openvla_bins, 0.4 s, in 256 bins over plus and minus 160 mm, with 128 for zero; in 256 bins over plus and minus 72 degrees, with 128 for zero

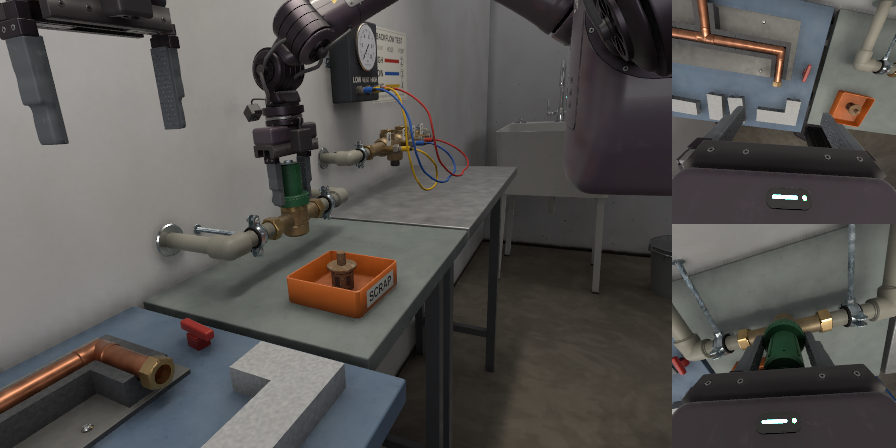R -77 -52 757, 8 95 29, 62 -27 74, 57. L -186 -88 369, 7 96 29, 43 -29 86, 110. Base. Camera 278, -7 -96 -28

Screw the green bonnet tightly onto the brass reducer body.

129 131 129 129 127 128 100 128 128 128 128 128 128 255 128 128 128
